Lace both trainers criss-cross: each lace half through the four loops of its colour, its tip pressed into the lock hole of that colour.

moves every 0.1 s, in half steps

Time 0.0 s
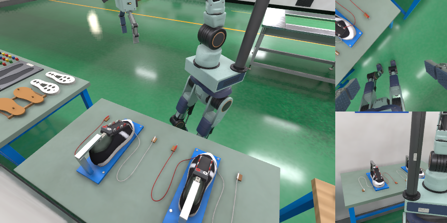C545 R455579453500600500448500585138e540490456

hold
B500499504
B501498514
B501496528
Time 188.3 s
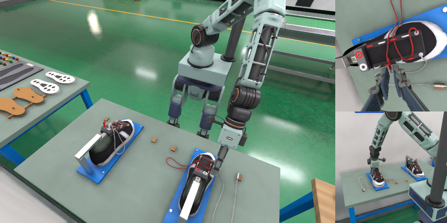C545 R546644316479589460540545580012e576517402

R497500502500500500488
hold
hold
hold
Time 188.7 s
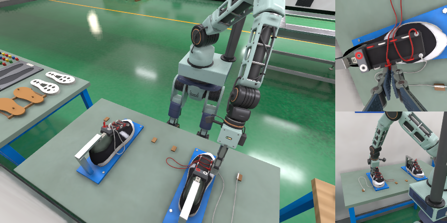C545 R545644316479589460540545580004e576517402

R502500499
R514498493
R529494489500498500500
R540486499504486502500
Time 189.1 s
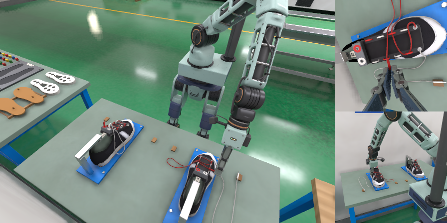C545 R550643315480589460538545581004e578518403

R546474514509472503500
R556460532515454504500
R566452542521442505500
R568448545521438505500
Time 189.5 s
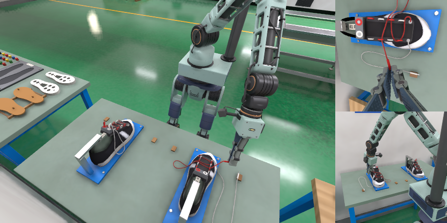C545 R562634322490593465504536593004e573510409

R569448547522436507500
R567448548523436506500
R569448547523436506500
R569446547521436505500
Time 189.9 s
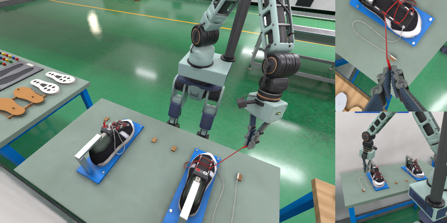C545 R577622333499597478457520588004e566503417

R568448545521436505500
R561452543522436507500
R552458537520436508500
R536470524517434510500
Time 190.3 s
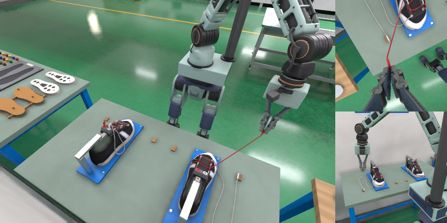C545 R589612342500600492420505559004e564500420

R514484510512434514500
R491502494509436516500
R472514481504436517500
R453526467498436518500
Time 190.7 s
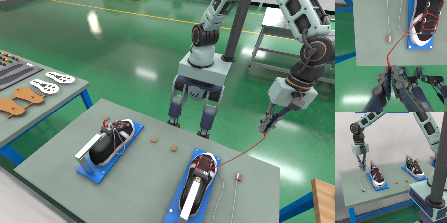C545 R586613339490599495401491513004e565503416

R439536457494438519500
R431540453492436520500
R430540451493436522500
R431540453492438520500
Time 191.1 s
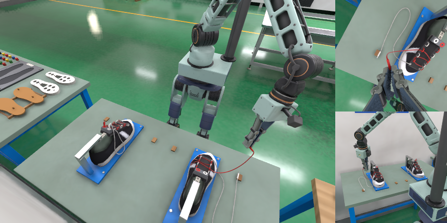C545 R571622329480597483409475466004e562506411

R433540452492438520500
R431540453492436520500
R428542452492436520500
R428538467493446517500
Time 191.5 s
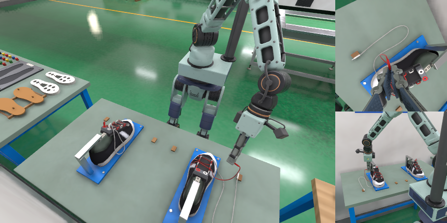C545 R555631318477592468439461431004e558509406

R427534482493456515500
R431526499494470509500
R436524510497480507500
R449518514498488504500
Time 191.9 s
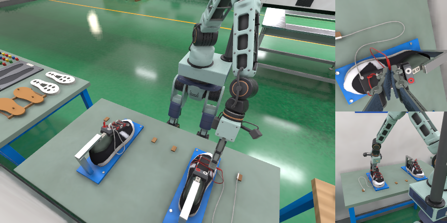C545 R541637318479589461458455421004e553509405

R466512511499492503500
R482504505
hold
hold
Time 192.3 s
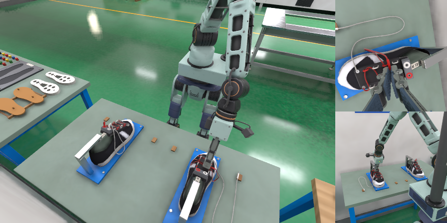C545 R537638319479589460460455420004e551509405

hold
hold
hold
hold
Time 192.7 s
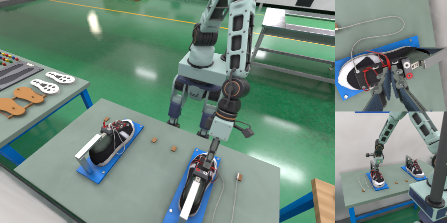C545 R537638319479589460460455420004e551509405

hold
hold
hold
hold
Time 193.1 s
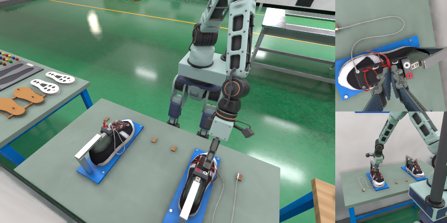C545 R537638319479589460460455420004e551509405

hold
hold
R495510496
R492518491
R492518491
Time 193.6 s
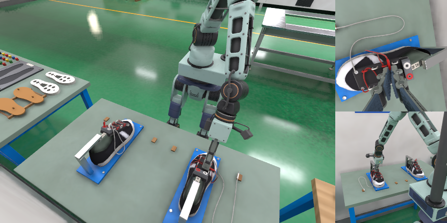C545 R536640318479589460460455420004e551511403

R497512495
R499506498
R500502500500500500510
R500500500500500500506
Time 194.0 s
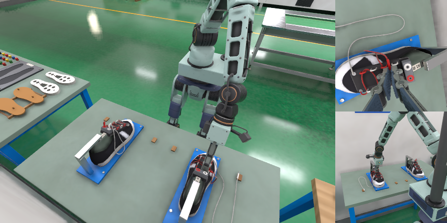C545 R536641318479589460460455420007e552512402

hold
hold
R500500500
R502490503
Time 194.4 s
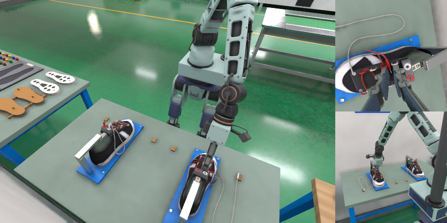C545 R536641318479589460460455420012e552512402

R506482508
R507476510
R512478506
R524488496
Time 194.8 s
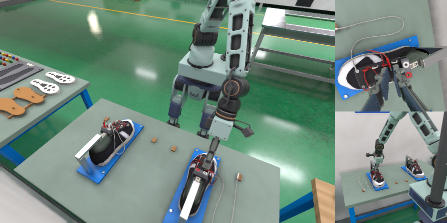C545 R538637320479589460460455420012e551509405

R536498485
R535506481
R527506483
R516504491
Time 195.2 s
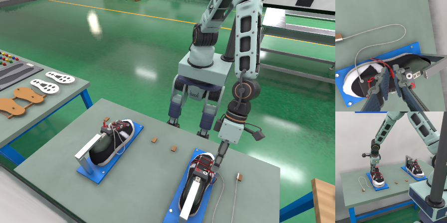C545 R545637316479589460460455420012e554510403

hold
hold
hold
hold
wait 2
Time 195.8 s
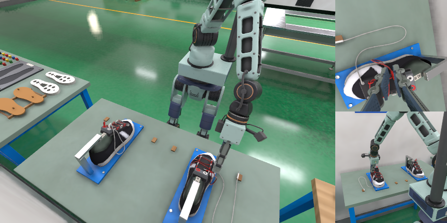C545 R545637316479589460460455420012e555511403

R499508496
R499516491
R498520490
R496520491
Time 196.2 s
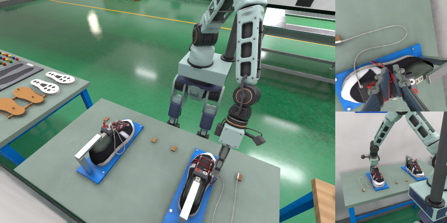C545 R545641314479589460460455420012e555513401

R495512496
R493506500
hold
hold
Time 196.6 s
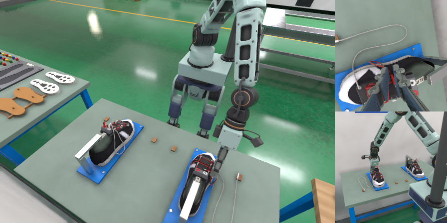C545 R544642314479589460460455420012e555514400

R498500501500500500488
hold
hold
hold
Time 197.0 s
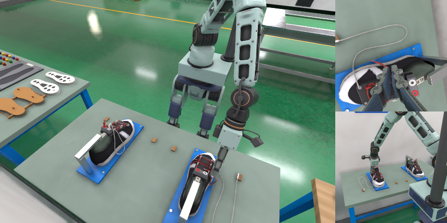C545 R544642314479589460460455420004e555514400

hold
hold
R498496501
R500484507
R502472513499496498500
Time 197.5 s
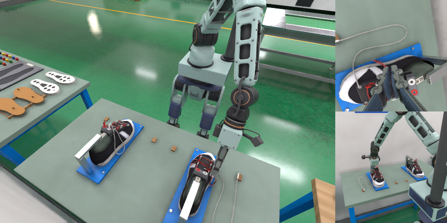C545 R544641314479589460460455420004e555513401

R500476514499486491500
R491486511497476485500
R483494507495470482500
R482496505494468480500
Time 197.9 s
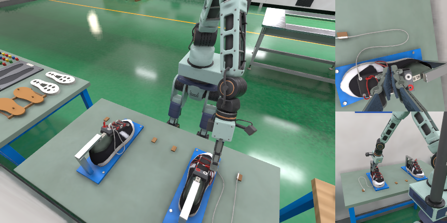C545 R542637317494589456469456416004e541509405

R485498503495470482500
R485498503494474485500
R493498500496486491500
R499498498
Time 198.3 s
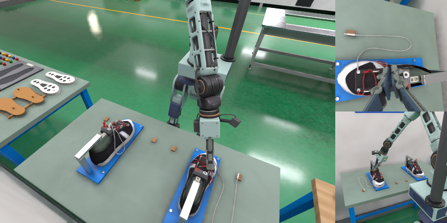C545 R539637318511588453480456413004e518512409

hold
hold
hold
hold
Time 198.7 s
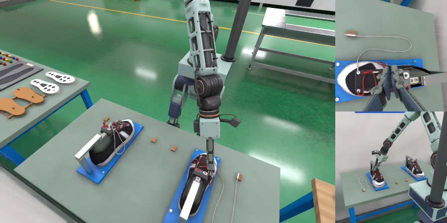C545 R539637318511588453480456413004e517512409

hold
R493506500499502498500
R484512501499506496500
R480510499498512494500
R480504499497516495500
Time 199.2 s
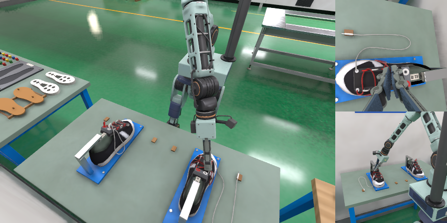C545 R536638318511587452474456414004e516513409

R481504501498518501500
R482506503501520504500
R484508501503520508500
R484506501503518508500
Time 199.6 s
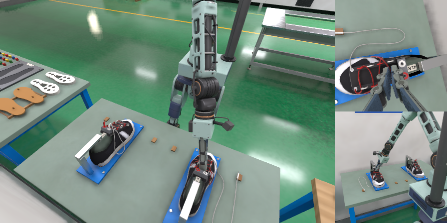C545 R533640318503587450463455419004e528510407

R487504502503512505500
R496500501501504502510
R500500500501500502506
hold
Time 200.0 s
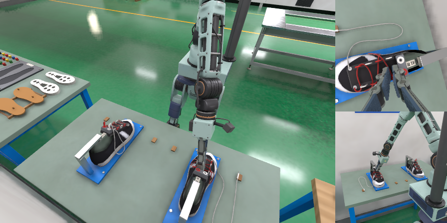C545 R531640318498587452460455420012e533510406

R498502497500500500500
R500500500500500500500
R503494505502502503500
R507484507504506509500
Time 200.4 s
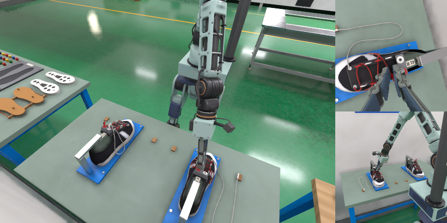C545 R531639319497588452460455420012e534509406

R507478510507508514500
R502480510510510518500
R487492514510510518500
R477502513506508515500
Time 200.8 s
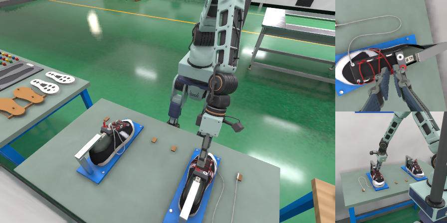C545 R531636321483589458460455420012e547507407

R481506508
hold
hold
hold
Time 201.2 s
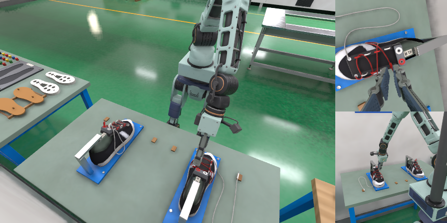C545 R529636322479589459460455420012e549507407

R481502501
R462506502
R467518498
R483524493
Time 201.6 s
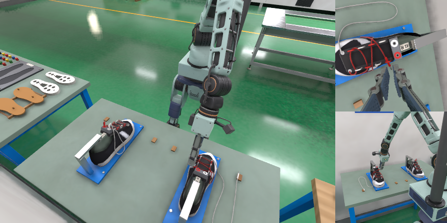C545 R523638322479589460460455420012e546508406

R498518490
R506506491
R508502497
R503500501501500502488
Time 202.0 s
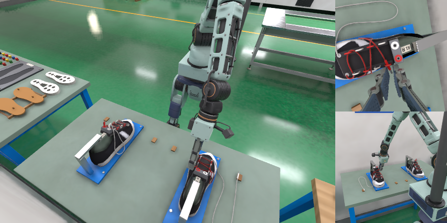C545 R524641320479589460460455420012e547510403

hold
R500500500500500500500
hold
hold
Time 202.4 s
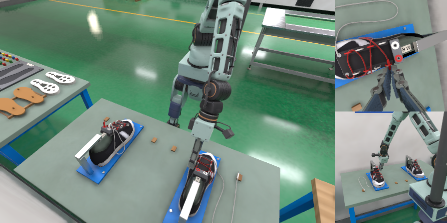C545 R524641321479589460460455420004e547510403

hold
R498500501
R487498506
R474494515
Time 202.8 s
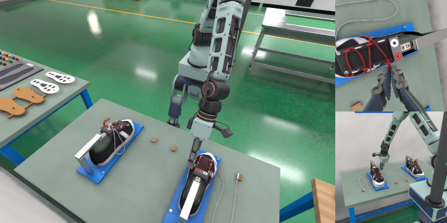C545 R522640321479589460460455420004e547510403

R467486523501506497500
R459476528503516493500
R444458539506530488500
R429442552509540484500
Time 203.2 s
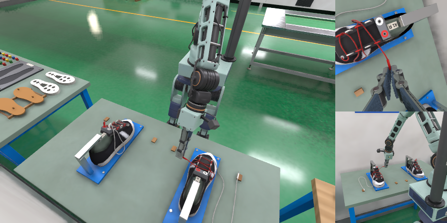C545 R511633329478591466445460427004e538506410

R419430559509546482500
R414426562511552480500
R414426562511552480500
R414426565511552480500
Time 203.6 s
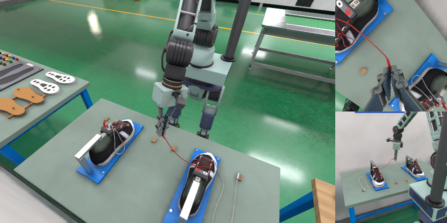C545 R492617343482596480416474452004e528499423

R414426565512552482500
R412426563512552482500
R416428561511552480500
R421432555509552482500
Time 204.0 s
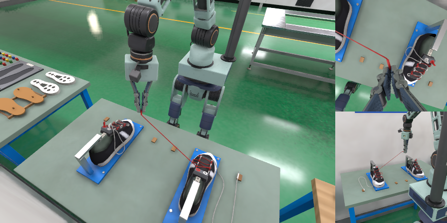C545 R474600357492599493401491487004e524497430

R439448538509556484500
R463466516508560487500
R493488486506562491500
R520508462504564495500
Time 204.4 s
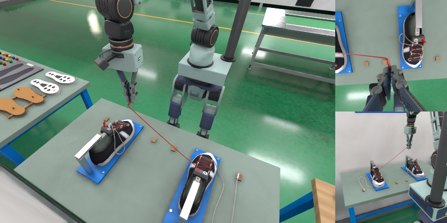C545 R468595358500600500405500533004e519500427

R542526442502564499500
R558536429500564500500
R563540422500566500500
R563540422498566501500
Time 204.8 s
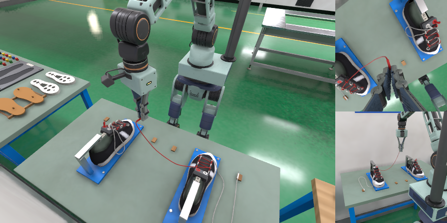C545 R479601345500600501428499569004e522505416

R561542423498566501500
R563540422497566499500
R561540423499566498500
R563540422500566500500
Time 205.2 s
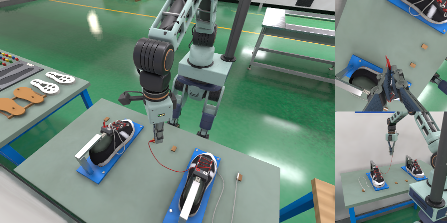C545 R494611326500600501476499597004e527513403

R561540423498564501500
R563540422498566501500
R561538431497560499500
R562536438497550499500
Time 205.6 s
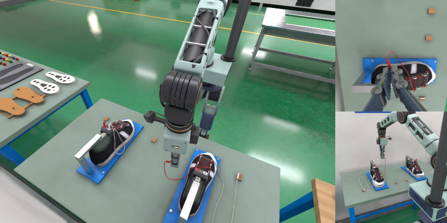C545 R508620309500600500523500597004e535525390

R558530450498538501500
R556524458500526500500
R557520466499518498500
R556520471499514498500
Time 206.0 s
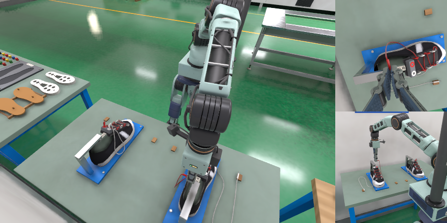C545 R521625301500600500541500591004e541535384

R544516479498510501500
R530510487498506501500
R513504494499504498500
hold
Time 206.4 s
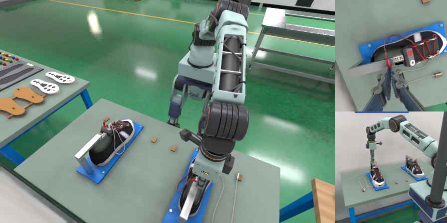C545 R527627298500600500545500589004e544538382

hold
hold
hold
hold
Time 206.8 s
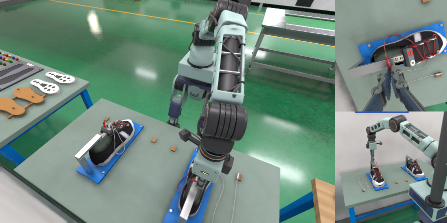C545 R527627298500600500545500589004e544538382

hold
hold
hold
hold
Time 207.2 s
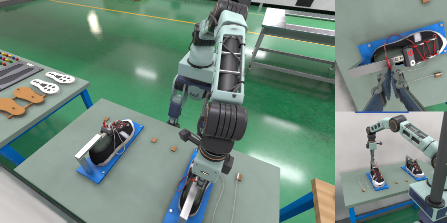C545 R527627298500600500545500589004e544538382

R500508500
R498518501
R498520501
R498516501
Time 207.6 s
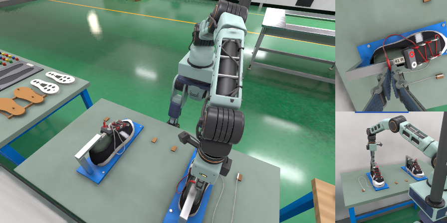C545 R526630298500600500545500589004e544539381

hold
R500502500500500500510
R500498500500500500506
hold
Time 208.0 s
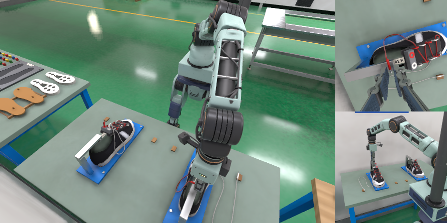C545 R526631298500600500545500589013e544539381

hold
R500500500
R500488500
R504474502500498500500
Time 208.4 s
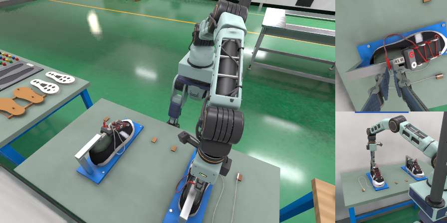C545 R526629298500600500545500589012e544539381

R518466509500486500500
R540466519500470500500
R560468527500458500500
R572476533501448502500
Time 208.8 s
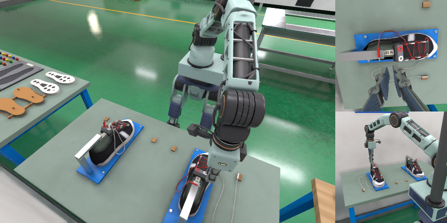C545 R536622303500600500521500598012e547531386

R582494538501442502500
R586514540500438500500
R582530538500438500500
R574544536500438500500
